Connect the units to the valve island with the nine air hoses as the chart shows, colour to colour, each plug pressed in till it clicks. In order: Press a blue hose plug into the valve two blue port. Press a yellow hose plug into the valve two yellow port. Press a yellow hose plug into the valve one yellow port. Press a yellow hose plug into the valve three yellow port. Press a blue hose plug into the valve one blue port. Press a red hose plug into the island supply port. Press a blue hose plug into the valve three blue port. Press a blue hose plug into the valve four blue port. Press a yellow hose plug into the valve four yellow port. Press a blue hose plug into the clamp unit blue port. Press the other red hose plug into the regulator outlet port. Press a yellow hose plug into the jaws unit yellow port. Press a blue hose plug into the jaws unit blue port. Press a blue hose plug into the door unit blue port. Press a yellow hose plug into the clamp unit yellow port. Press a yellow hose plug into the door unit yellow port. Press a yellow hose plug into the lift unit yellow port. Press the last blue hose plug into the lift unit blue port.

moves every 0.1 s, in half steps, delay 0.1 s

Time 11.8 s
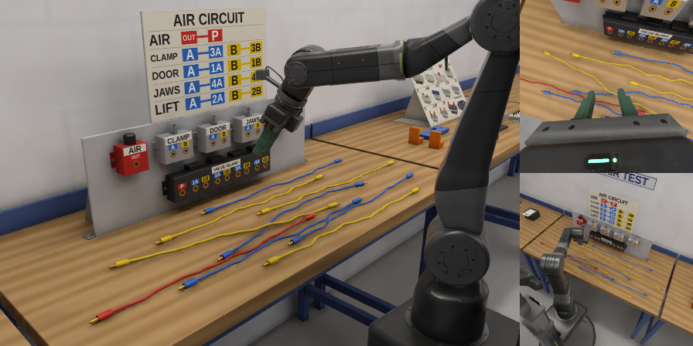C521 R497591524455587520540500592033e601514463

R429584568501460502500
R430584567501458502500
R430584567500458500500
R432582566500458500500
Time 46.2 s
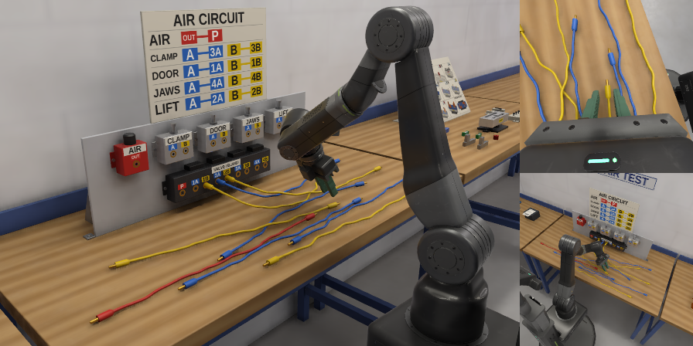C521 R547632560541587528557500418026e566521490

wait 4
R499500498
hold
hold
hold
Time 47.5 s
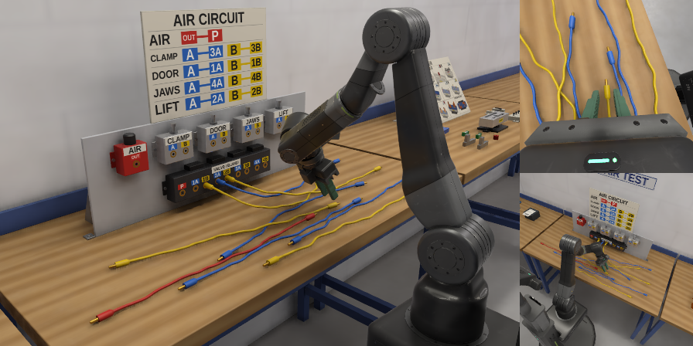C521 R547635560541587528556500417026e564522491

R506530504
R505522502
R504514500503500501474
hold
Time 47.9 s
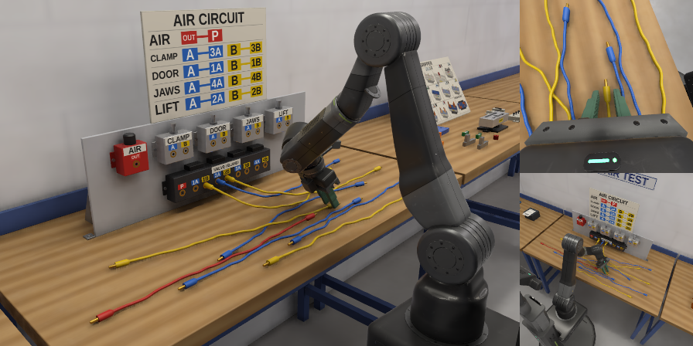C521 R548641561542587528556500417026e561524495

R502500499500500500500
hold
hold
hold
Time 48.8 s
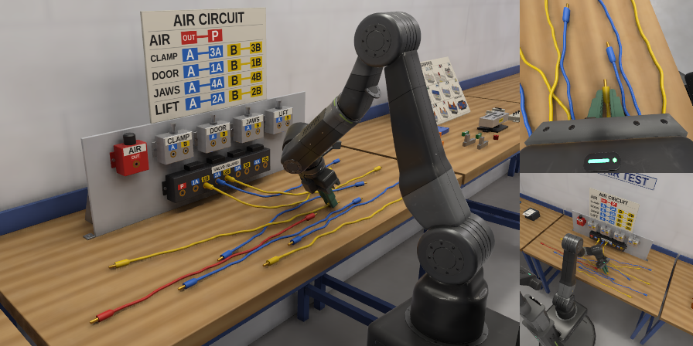C521 R548640561541587528556500417012e562524494

R472452516500468500500
R462454523500456500500
R453464527500448500500
R451476526500446500500
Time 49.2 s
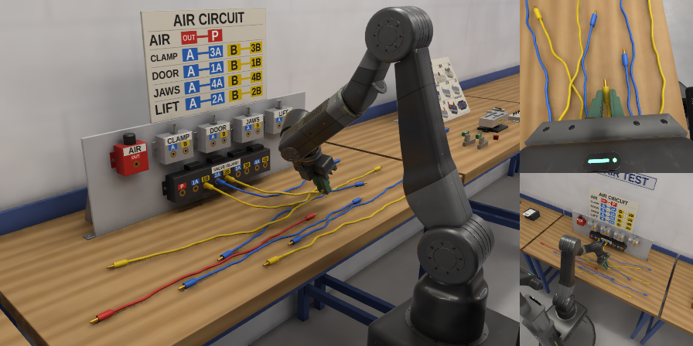C521 R541629566533587538576500435012e567521489

R449484527501444502500
R451490526501444502500
R451494526501444502500
R450494525500444500500
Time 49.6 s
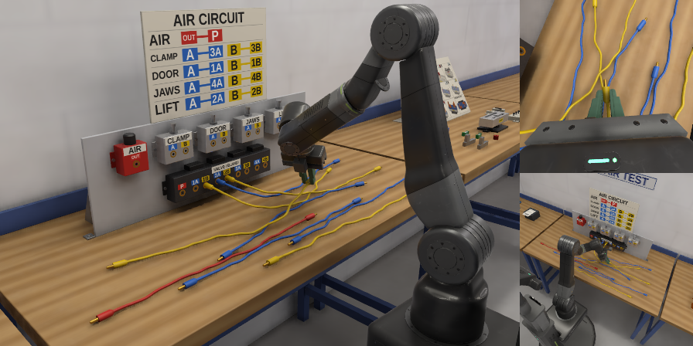C521 R531627571517587547594500466012e568520488

R450494525500444500500
R449494523501444502500
R449494523501444502500
R449492523500444500500
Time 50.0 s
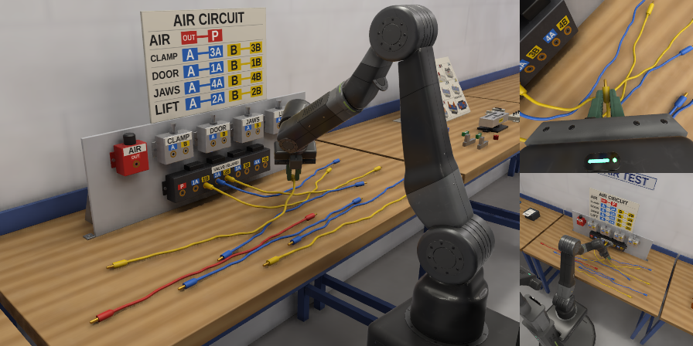C521 R520626576496587550600500507012e568521489

R450492520500442500500
R450494520500444500500
R452498521500448500500
R451502524500452500500
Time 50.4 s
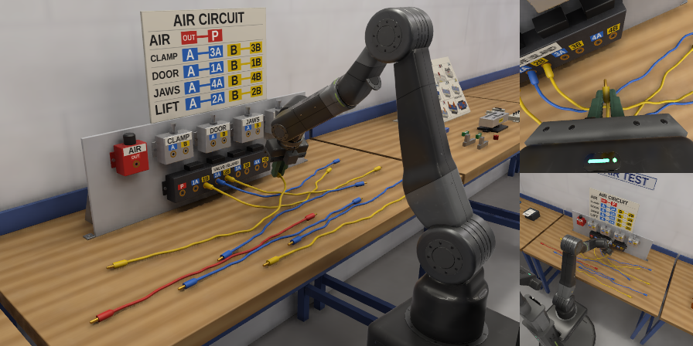C521 R509625581476587544588500547012e566522493

R455506526500462500500
R459512529500476500500
R466514526500488500500
R474512524
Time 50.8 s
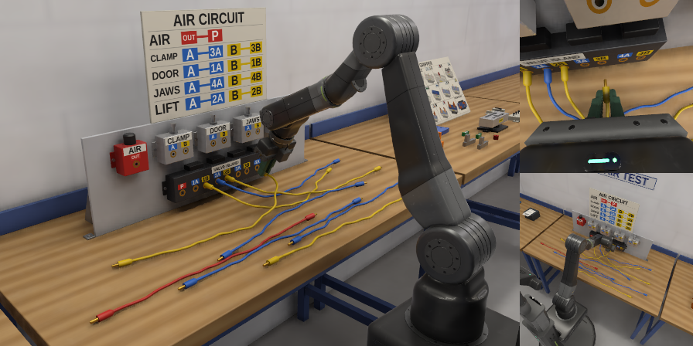C521 R499626587465587536572500569012e561526500

R486504516
R493500508
R496498502
hold
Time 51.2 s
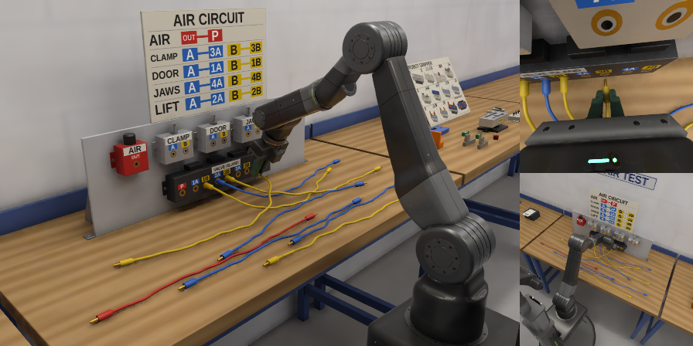C521 R495628591465587535571500571012e558529503

hold
hold
R500498500
R497498504500498500500
R495498507499498498500
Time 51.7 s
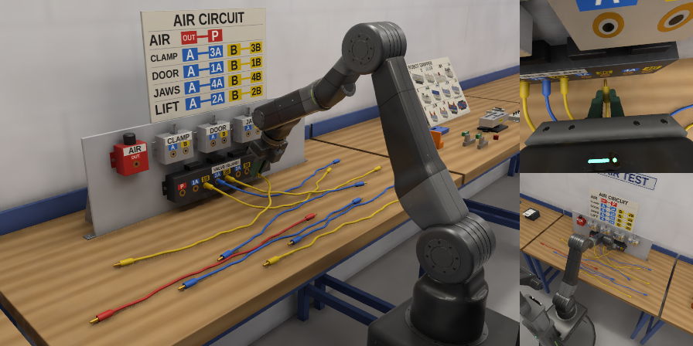C521 R494628591465587535571500571012e557529504

R493498508
R492498506
R494498505
R494498505
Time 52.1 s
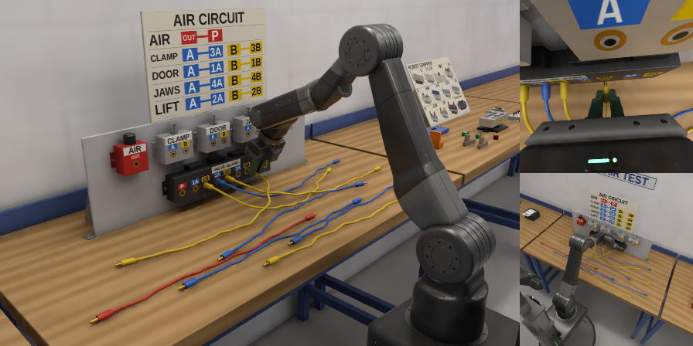C521 R493628593465587535570500571012e556530505

R492498506
R491498509
R489498510
R489498510
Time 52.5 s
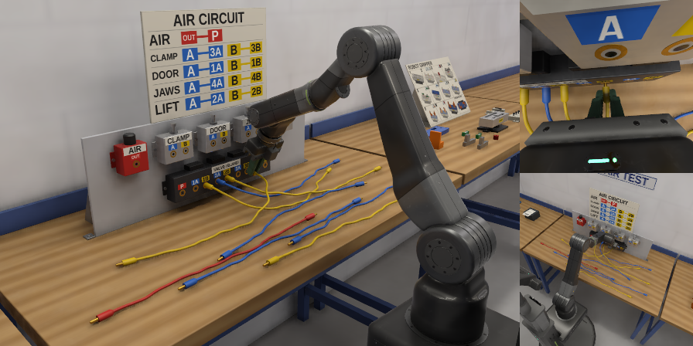C521 R491628594466587534570500571012e555531506

R488500512
R485500514
R484500517
R483500515
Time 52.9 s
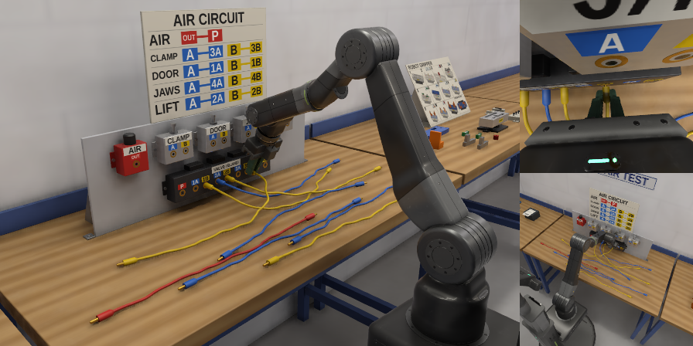C521 R491628595466588533570500571012e554532507

hold
hold
R491500509
R495500504
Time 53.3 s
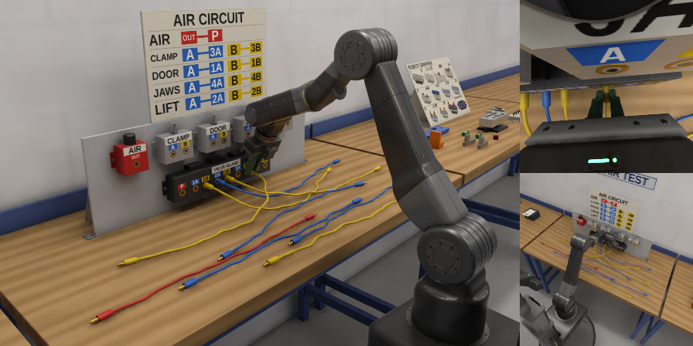C521 R490628595467588533570500571012e554532508

R496498502
R500498500
R501498497
R503498496
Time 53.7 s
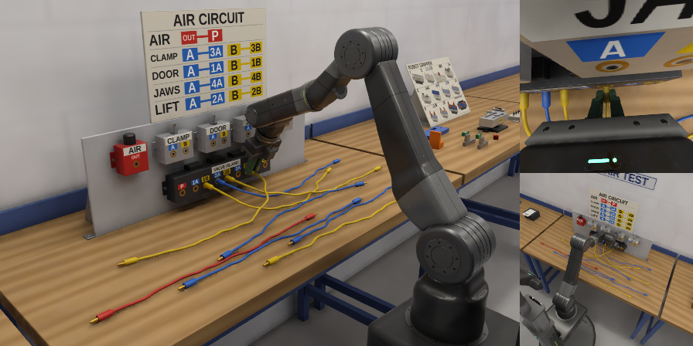C521 R490628595466587534570500571012e554532507

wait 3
R503498496500500500514
R501498497
hold
hold
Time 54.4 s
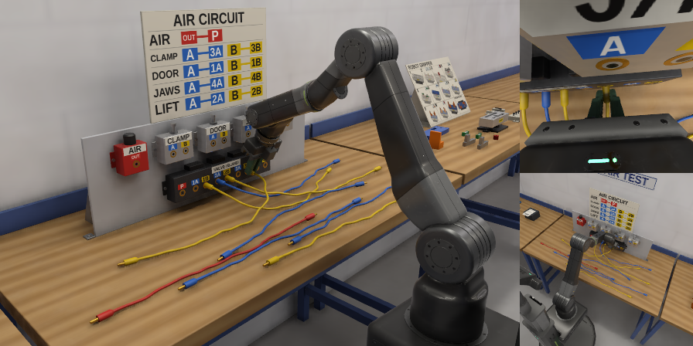C521 R490628595465587535570500571012e555532507

hold
R505496496
R506492495
R507484492
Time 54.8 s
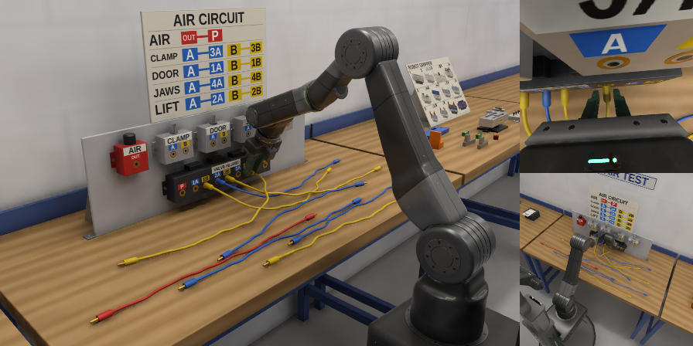C521 R490628595465587535570500571026e555531506

R508476480500496500500
R508468467500488500500
R504470445500478500500
R498478423500466500500
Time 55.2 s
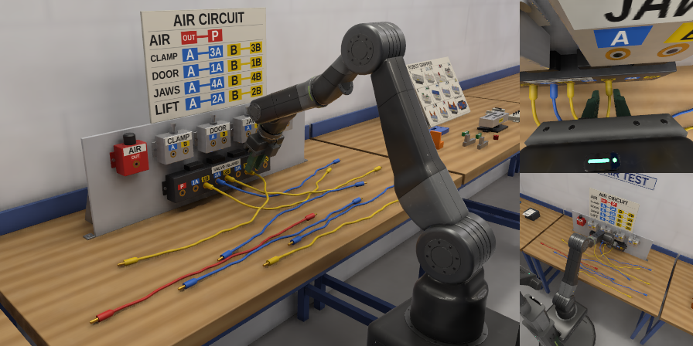C521 R492623591464587533568500574026e558528503

R489488405500456500500
R483498397498448501500
R481504392498444501500
R483506392500444500500
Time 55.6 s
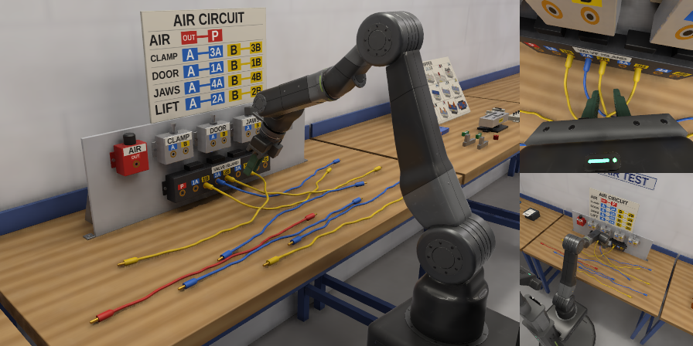C521 R490621572455587521542500591026e563523494

R484506390500444500500
R484506390498444501500
R486506389498444501500
R486506389498444501500
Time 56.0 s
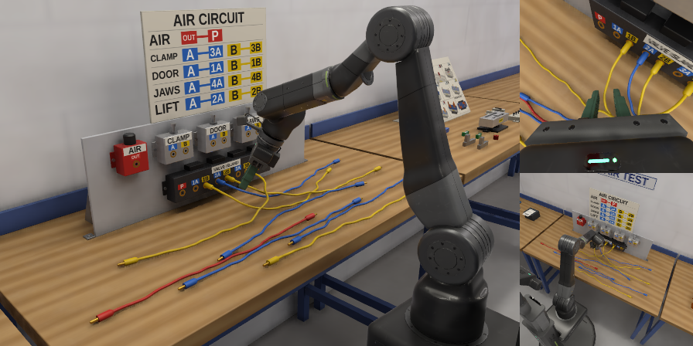C521 R486622549451587502502499600026e566521488

R486506389500444500500
R487508391500444500500
R487508391498444501500
R489508392497444499500
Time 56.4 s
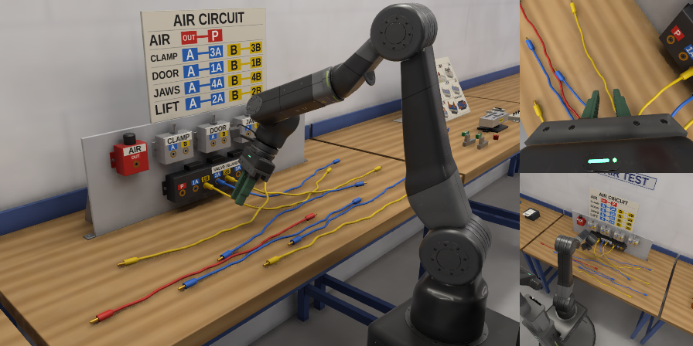C521 R483624525454587482462499593026e566520483

R490512398499446498500
R492518406500450500500
R494524423498460501500
R495526440498470501500
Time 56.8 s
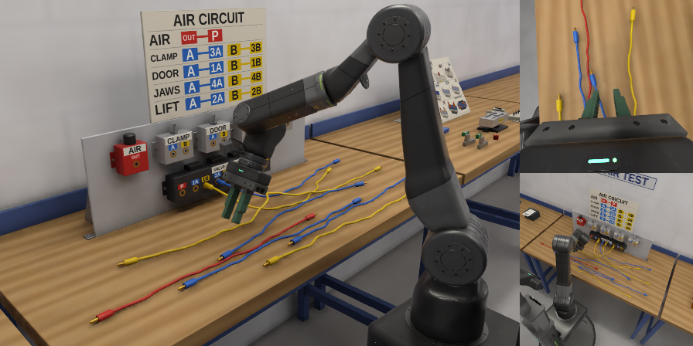C521 R480627504465587466430499571026e563521480

R498522463498480501500
R499514480500490500500
R501506493500496500500
R501502497
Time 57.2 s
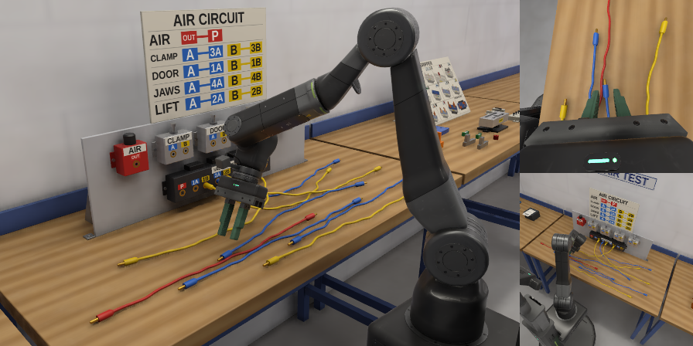C521 R479632495470587460419500559026e558522480

hold
R502498499
hold
hold
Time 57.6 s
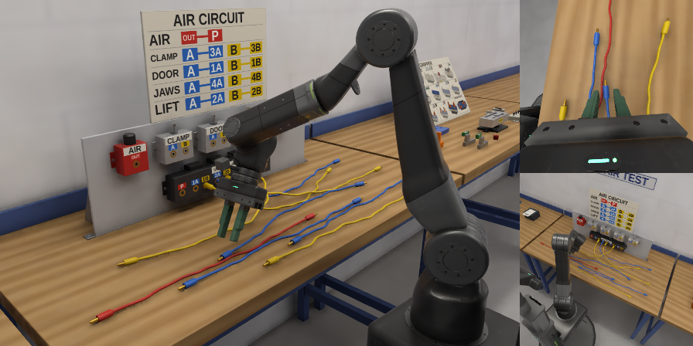C521 R479632494471587460419500558026e558522480

hold
hold
R503498501
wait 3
R501508497500500500493
R499516494
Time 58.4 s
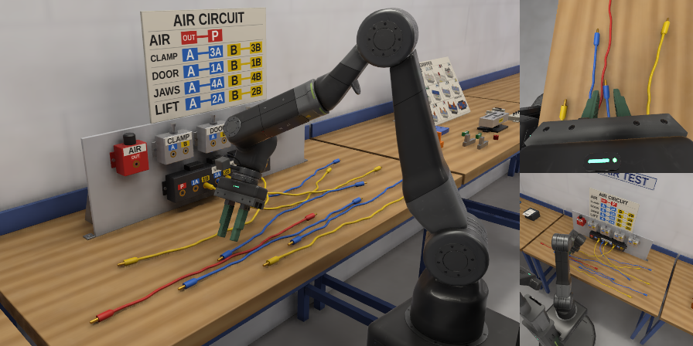C521 R479633494471587460419500558026e558522480

R496526491
R496532491
R499530494
R502518499
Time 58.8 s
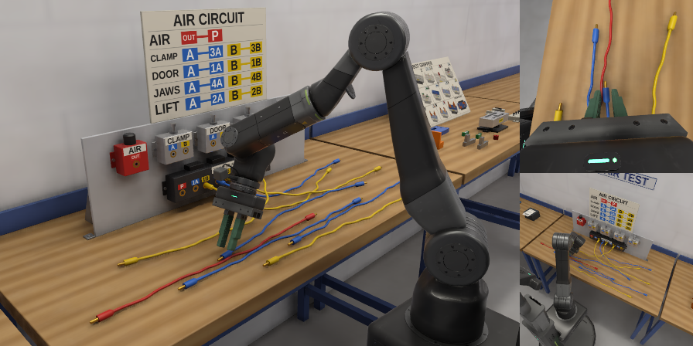C521 R478638493471587460419500558019e555524480

R499506503
R495500504
R492500506
R491500509
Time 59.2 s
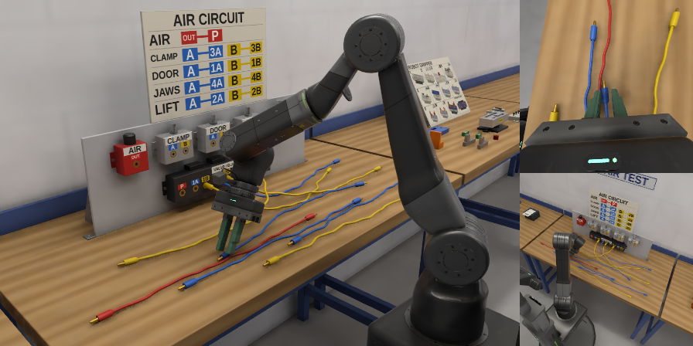C521 R477640493471587460419500558019e553524481

R493502508
R494504505
R496506502
R500506500
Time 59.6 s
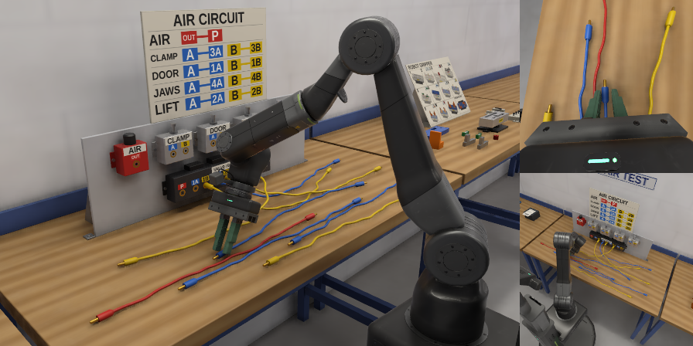C521 R475641495471587460419500558019e551526482

hold
hold
R503498501500498500481
hold
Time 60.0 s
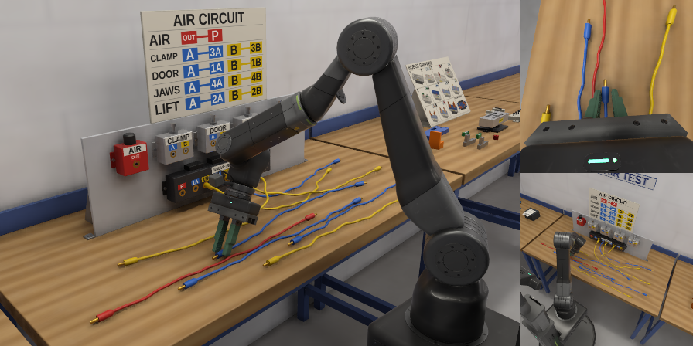C521 R475642495471587460419500558019e550526482

R502500499500500500500
hold
R504498498
hold
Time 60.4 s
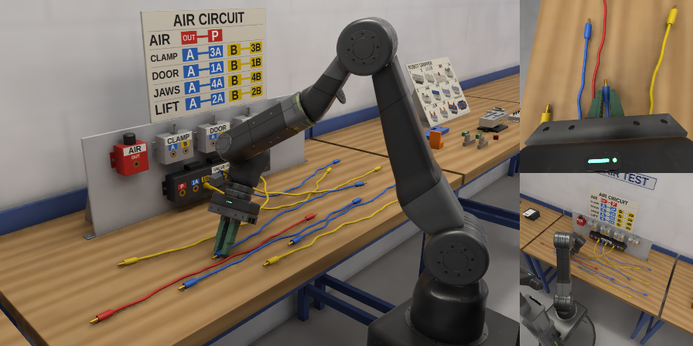C521 R475642495471587459419500558012e550526482

hold
hold
R501490502
R501480502500502500500
R500466509500510500500
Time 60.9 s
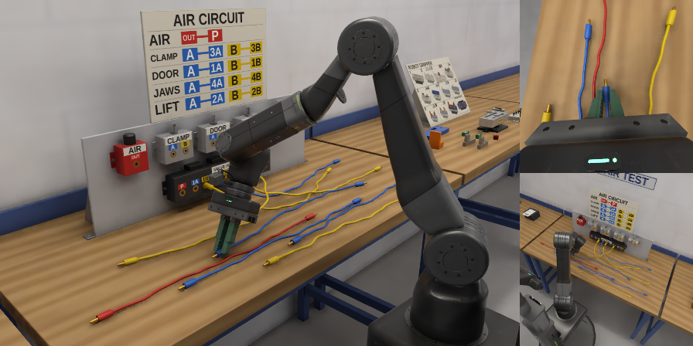C521 R475640495471587460419500558012e550526482

R498456519500520500500
R494450534500532500500
R491454546500542500500
R489464554501550502500
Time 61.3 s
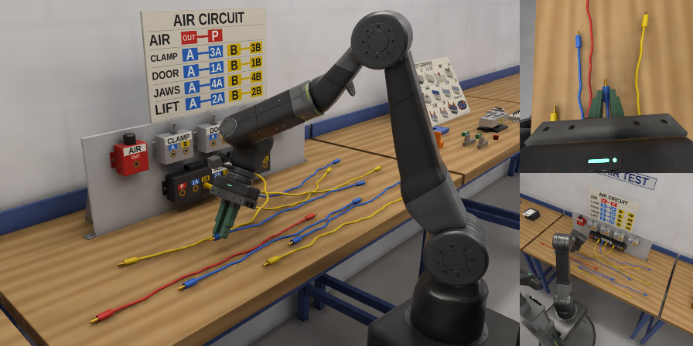C521 R474631500464587465430500572012e556523481

R489476559501554502500
R489484559500556500500
R491490560500556500500
R491494560502556499500
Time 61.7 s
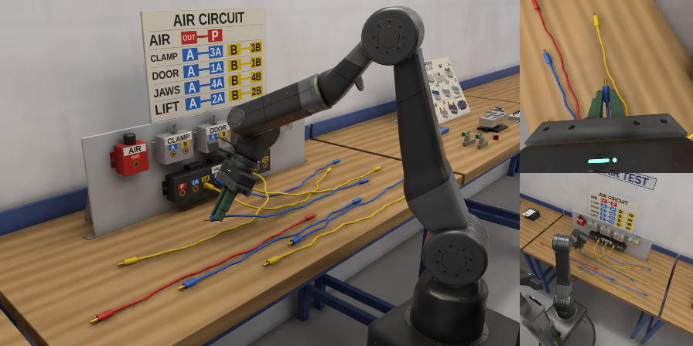C521 R472627513454587482464501593012e561521480

R491494560502556499500
R491494560501556502500
R494494561501556502500
R496494560502556499500
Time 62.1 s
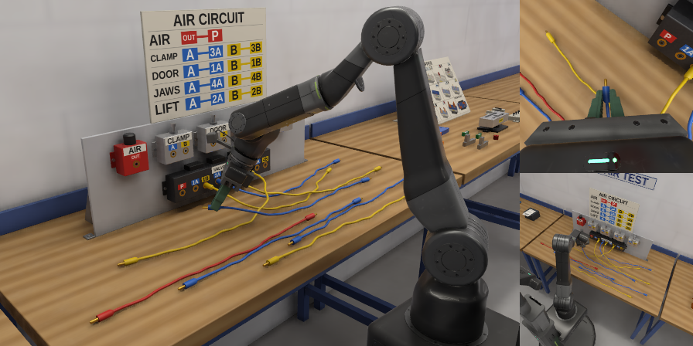C521 R469626526450587502505500600012e561521480

R493494559502556499500
R493494559500556500500
R496494560500556500500
R493498559502552499500
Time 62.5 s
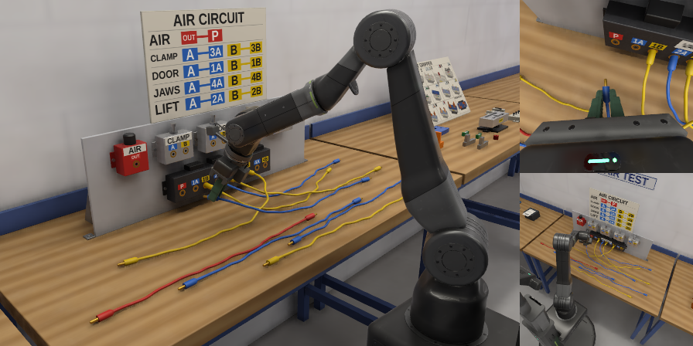C521 R468625539456587521545501590012e557523481

R490504556503544501500
R482510551501532502500
R477514544500522500500
R476514534
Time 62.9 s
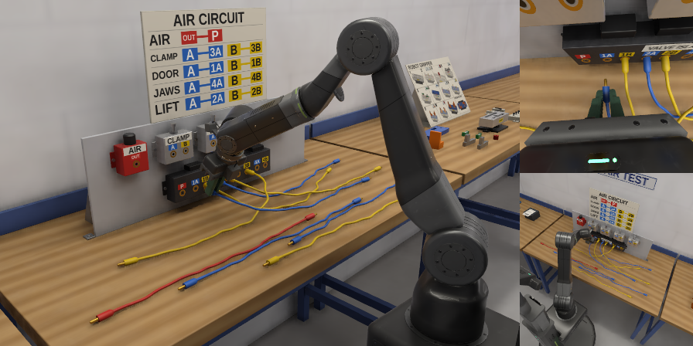C521 R465626551464587534568500573012e551526485

R481510525
R487502515501500502500
R495500507
R499498503
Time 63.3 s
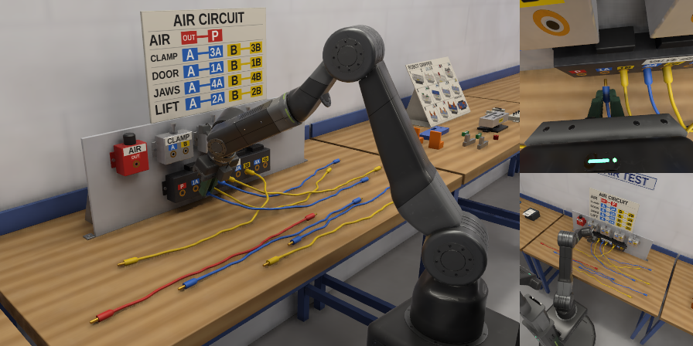C521 R460628555465587535570500571012e545530488

R501498502
hold
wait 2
R500498500
R497496504
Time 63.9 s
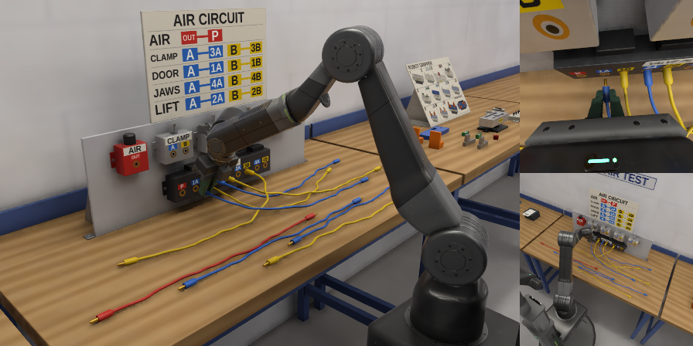C521 R460628556465587535570500571012e545530489

R495498507
R495498507
R495498507
R495498504
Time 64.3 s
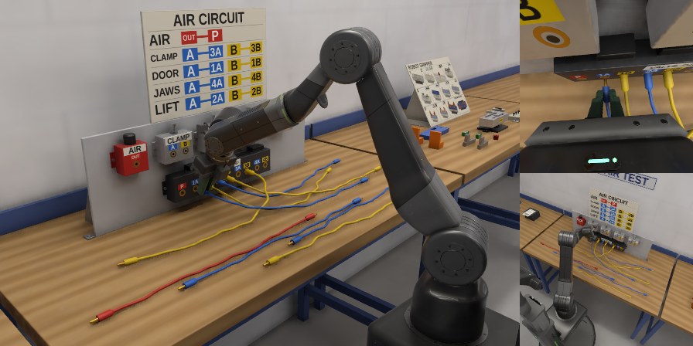C521 R459628557465587535570500571012e544531489

R496498506
R495498507
R493498508
R493498508
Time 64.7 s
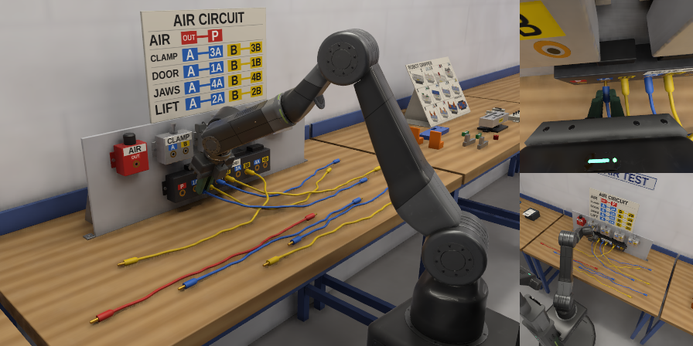C521 R458628558465587535570500571012e542532490

R492498511
R491498509
R490498512
R488498512
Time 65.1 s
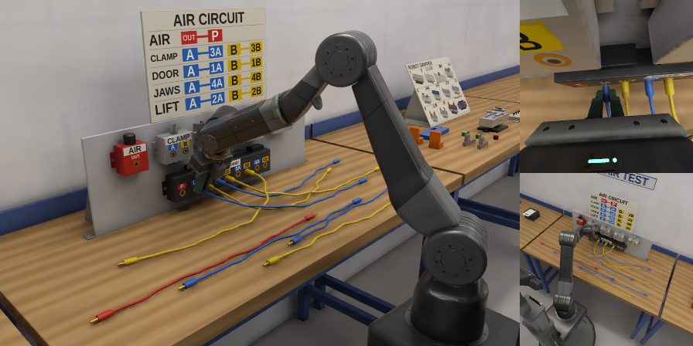C521 R457628559466587534570500571012e541533491

R486500516
R484500517
R486500516
hold
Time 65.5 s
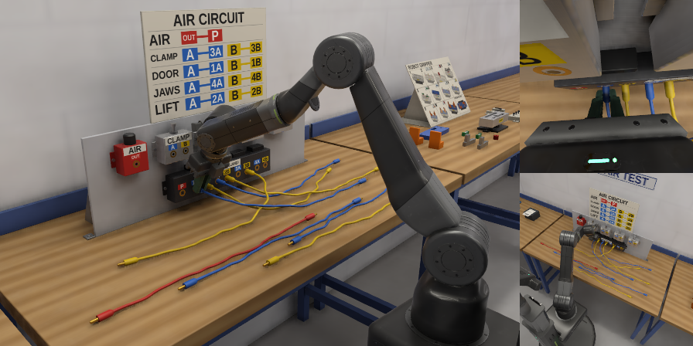C521 R456628560466588534570500571012e540534492

R490498512
R493498508
R495498504
R499498503
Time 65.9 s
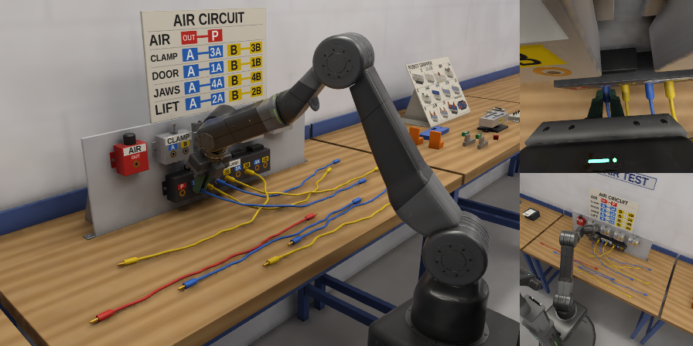C521 R456628560466588534570500571012e540534492

R500498500
R504498498
R505498497
hold
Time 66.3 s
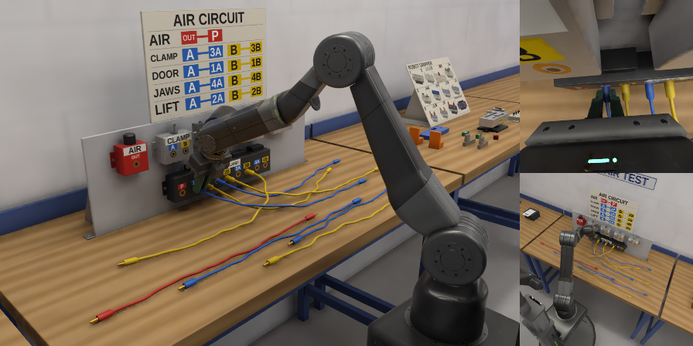C521 R456628560465587535570500571012e541533491

R505498497500502500500
hold
hold
R504498498500500500514
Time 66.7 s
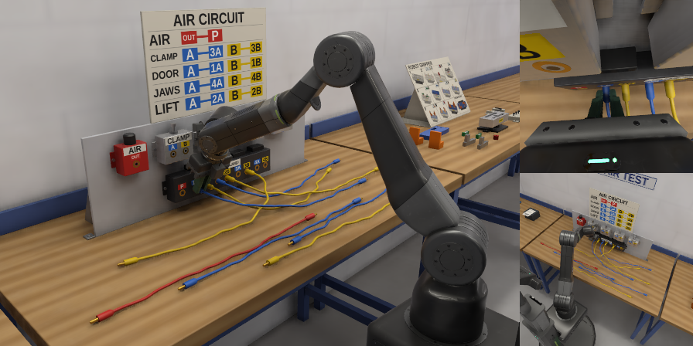C521 R456628560465587535571500571012e541533491

R502498499
hold
hold
hold
R505496497
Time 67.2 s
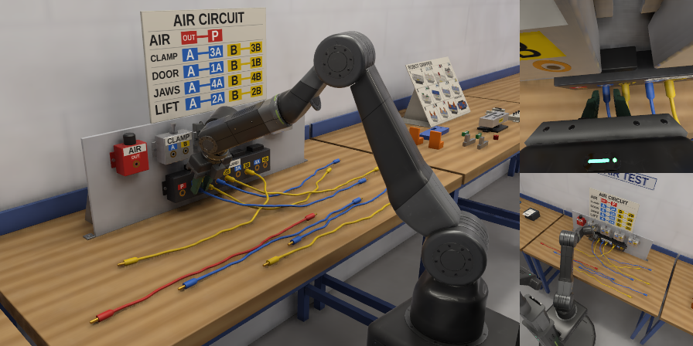C521 R456628560465587535571500571026e541533491

R508490494
R510484493
R519476489500504500500
R531468485500512500500
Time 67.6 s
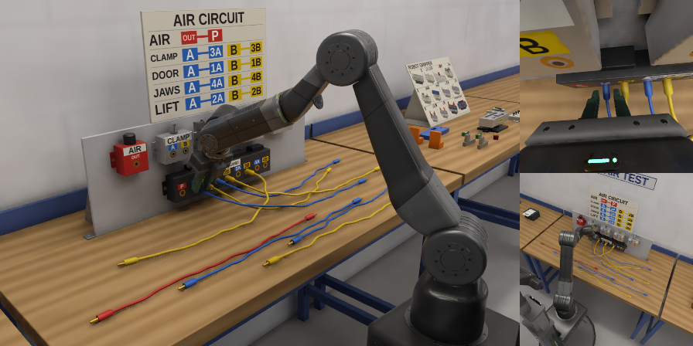C521 R457627559465587535571500571026e542532490

R549468483500524500500
R565478482500534500500
R576490483500544500500
R583500484500552500500
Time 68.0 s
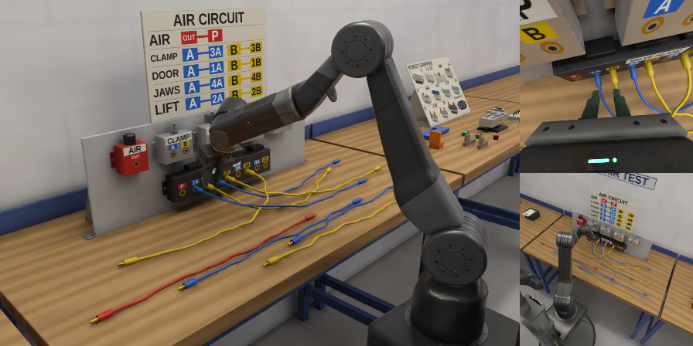C521 R466621556471587540581500559026e550527486

R586506485500556500500
R588506484500556500500
R590506483500556500500
R589506481500556500500
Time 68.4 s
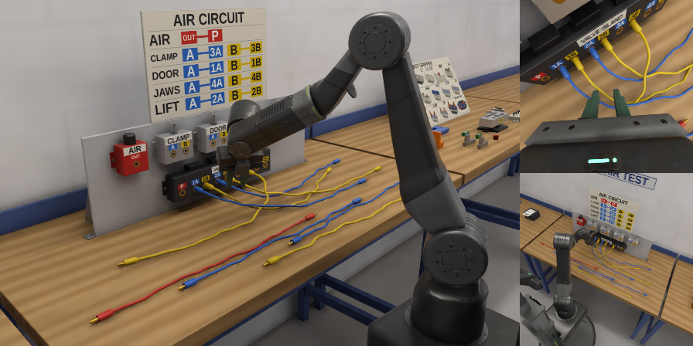C521 R484622552488587548597500523026e556523482

R589508481500558500500
R589508481500558500500
R590508479499556498500
R589508477499556498500
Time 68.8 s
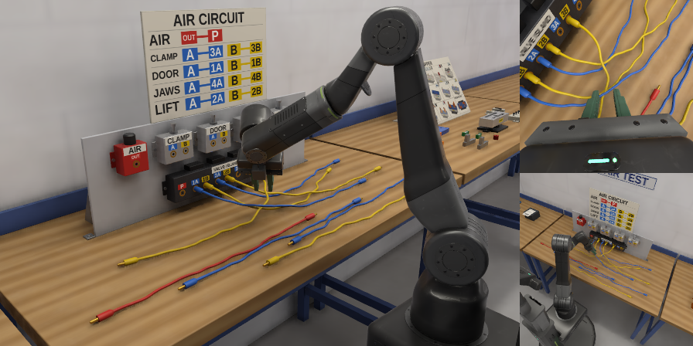C521 R503624549509587549598501481026e561521479

R585514479500554500500
R580520481500550500500
R567524483499544498500
R553526485499534498500
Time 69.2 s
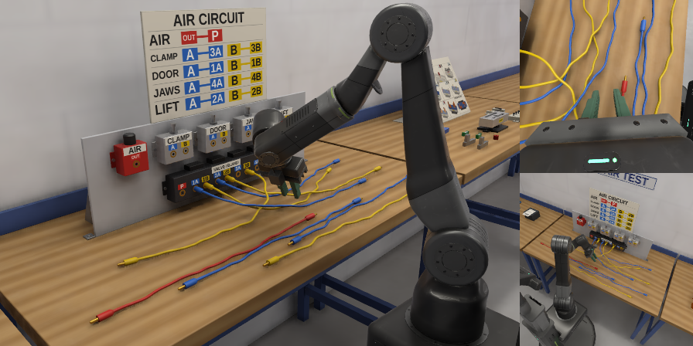C521 R521627544527587542583501445026e564520479

R535522490500522500500
R522516494500514500500
R510508497
R504502498
